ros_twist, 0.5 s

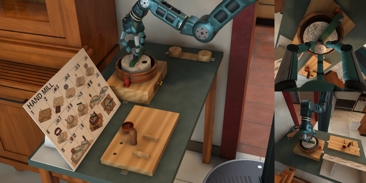R 558 -240 991, 0 0 -100, -96 27 0, 38, tips 0 -27 153, 23 13 152, -24 14 152. Base. Camera 504 1232 1785, 3 -82 -57, -100 0 -6

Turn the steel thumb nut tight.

twist: {linear: {x: 0.000, y: -0.001, z: -0.001}, angular: {x: 0.00, y: 0.01, z: 1.95}}
gripper: {position: 0.038}
thumb: {thumb_x: 0.000, thumb_y: 0.000, thumb_z: 0.000}
index: {index_x: 0.000, index_y: 0.000, index_z: 0.000}
middle: {middle_x: 0.000, middle_y: 0.000, middle_z: 0.000}
cmd_vel: {linear: {x: 0.000, y: 0.000}, angular: {z: 0.000}}
